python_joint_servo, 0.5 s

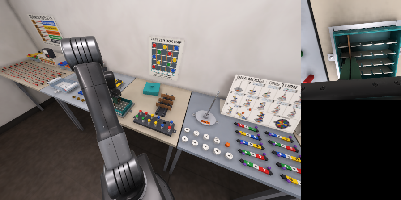R joints 0 45 79 0 56 50, 601 -62 850, 0 0 -100, -76 -65 0, 1. Torso joints 394. Base. Camera -92 -36 1443, 67 -32 -67, -43 -90 0
arm.servo_j([-0.007, 0.781, 1.377, -0.001, 0.982, 0.875])
arm.gripper.move(0.001)
torso.move(0.394)
base.move(0.000, 0.000, 0.000)

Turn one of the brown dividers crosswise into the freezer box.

arm.servo_j([-0.006, 0.780, 1.379, -0.001, 0.981, 0.875])
arm.gripper.move(0.016)
